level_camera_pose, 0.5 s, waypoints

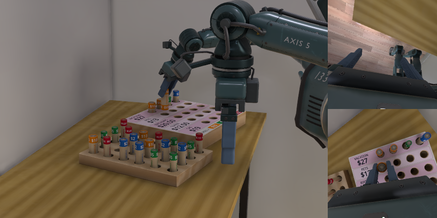R 6 459 1755, -38 87 30, 62 0 79, 24. L 111 318 873, 0 100 0, 13 0 99, 110. Base. Camera 583, 0 28 96, 100 0 0
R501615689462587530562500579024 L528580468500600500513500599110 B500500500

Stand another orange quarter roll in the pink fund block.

R502626688462587530562499579000
